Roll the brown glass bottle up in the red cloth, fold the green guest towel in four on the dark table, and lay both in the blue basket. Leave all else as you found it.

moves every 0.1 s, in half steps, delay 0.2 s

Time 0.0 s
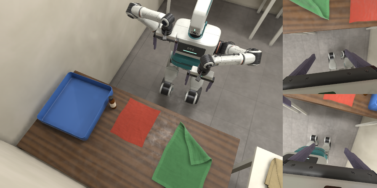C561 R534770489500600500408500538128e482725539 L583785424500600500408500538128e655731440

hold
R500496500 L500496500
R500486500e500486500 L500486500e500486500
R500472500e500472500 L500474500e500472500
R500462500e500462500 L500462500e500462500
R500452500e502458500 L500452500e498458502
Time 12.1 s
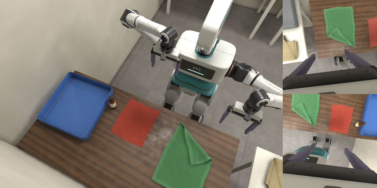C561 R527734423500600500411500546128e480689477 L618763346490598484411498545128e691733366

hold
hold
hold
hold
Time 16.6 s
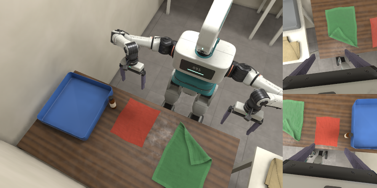C561 R481763418497598481414508550128e457737490 L619763345491598482411500546128e691733366

R500498494502496508500e500488490
R502500496
R500500498500498502500
hold
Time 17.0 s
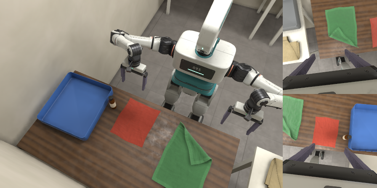C561 R482763417492598482411501546128e457734487 L619763345491598482411500546128e691733366

R500500500500500502500
hold
hold
R500500500500500500462
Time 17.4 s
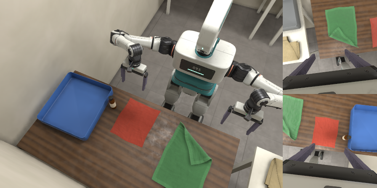C561 R481763416491598482411500546128e457734486 L619763345491598482411500546128e691733366

R498502498500502500500
R496504498498506502500
R492510496496512508500
R488514497495516512500
R484518495493522514500
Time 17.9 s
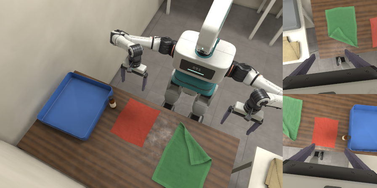C561 R481764416490598482412499548120e457734486 L619763345491598482411500546128e691733366

R478522495491526516500
R476524493491528518500
R478524493491530518500
R478524495491530518500
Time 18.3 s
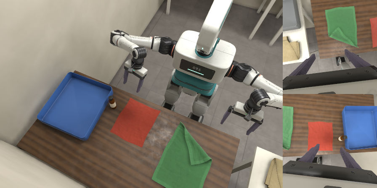C561 R477768415476595480421493561090e457734486 L619763345491598482411500546128e691733366

R478524495491530520500e499496482
R478524495491530520500e499494478
R478522495491530518500e501488476
R478524497491530518500e503482474
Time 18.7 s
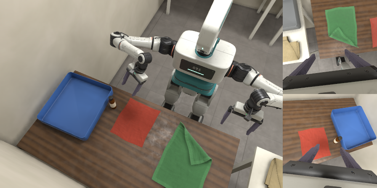C561 R472773414458589481439488578090e456735483 L619763345491598482411500546128e691733366

R478522497491530520500e503478470
R478522497491530520500e504474466
R480524497491530518500e506472462
R480526499491530518500e508472458
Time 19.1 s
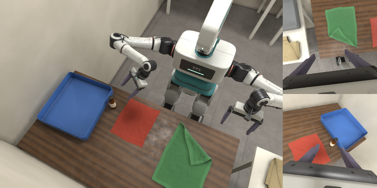C561 R467778413441580487461486591090e457731477 L619763345491598482411500546128e691733366

R478528499491530518500e512476451
R474538501491530518500e512480451
R470552505491528518500e514488449
R468566509491528518500e510514448
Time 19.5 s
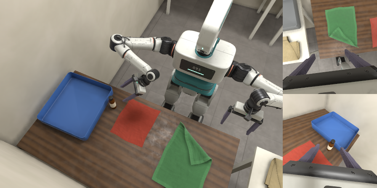C561 R462784412428569497485489598090e459725467 L619763345491598482411500546128e691733366

R466574510491528518500e504538450
R468570509493524514500e504540458
R474558509494518510500
R484540507494510506500
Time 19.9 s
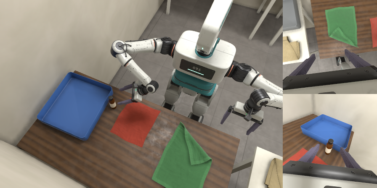C561 R455798414419558510508495600090e461728456 L620763345491598482411500546128e691733366

R492526502496506504500
R496512502
hold
hold
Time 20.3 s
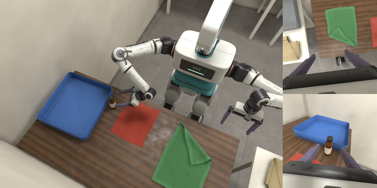C561 R451807415417553516519500598090e461734451 L619763345491598482411500546128e691733366

hold
R494506498
R484512501
R472522503
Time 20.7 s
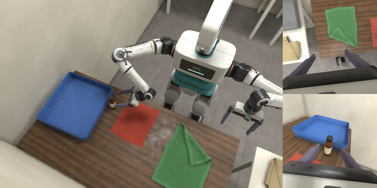C561 R451808415417553516519500598090e461734451 L619763345491598482411500546128e691733366

R464532502
R460532504
R464528504
R468522503
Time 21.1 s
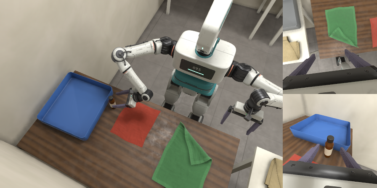C561 R445812416417553516519500598090e460736453 L619763345491598482411500546128e691733366

R474518505500500500485
R482514505
R488508503
R494502500
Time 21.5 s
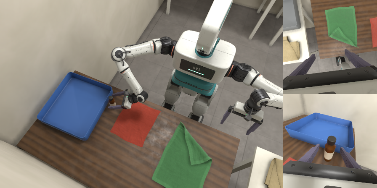C561 R438818417417553516519500598090e459738456 L619763345491598482411500546128e691733366

hold
hold
R500500500500500500460
R500500500500500500460
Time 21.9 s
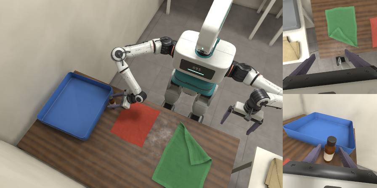C561 R437819417417553516519499598075e459738456 L619763345491598482411500546128e691733366

R500500500500500500460
R500500500500500500490
R500500500500500500490
R500500500500500500490
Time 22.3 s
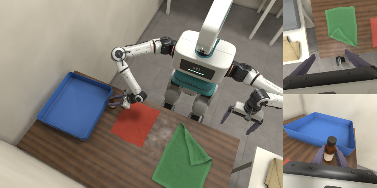C561 R437819417417553516519500598041e459738456 L619763345491598482411500546128e691733366

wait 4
R502490498498500496500
R506480496496502492500
R514474489493504484500
R519472483491504476500
R527480477489504470500
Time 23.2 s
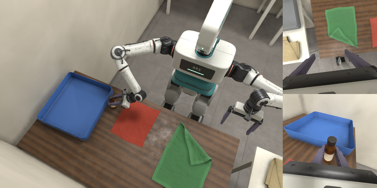C561 R437816416420558516520501598041e459737458 L619763345491598482411500546128e691733366

R531490473488504466500
R533496470488506466500
R533496470488506466500
R533496470486506467500
